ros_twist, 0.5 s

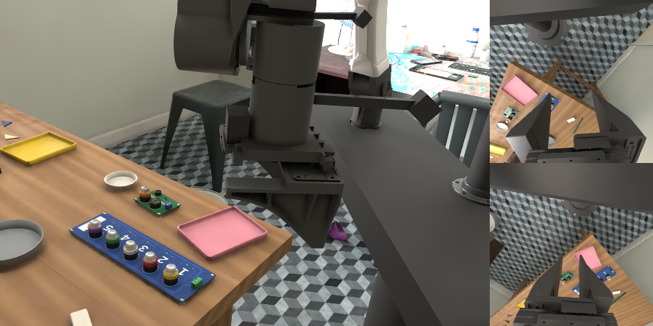R 274 -60 992, -4 -2 -100, -5 100 -2, 30. L 314 243 962, 0 1 -100, -2 100 1, 75. Camera 427 623 1212, -10 -89 -45, -99 7 8

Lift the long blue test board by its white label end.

right_twist: {linear: {x: 0.055, y: -0.008, z: -0.021}, angular: {x: 0.26, y: 0.24, z: -0.49}}
right_gripper: {position: 0.030}
left_twist: {linear: {x: 0.142, y: -0.109, z: -0.063}, angular: {x: -0.10, y: -0.29, z: -0.42}}
left_gripper: {position: 0.075}
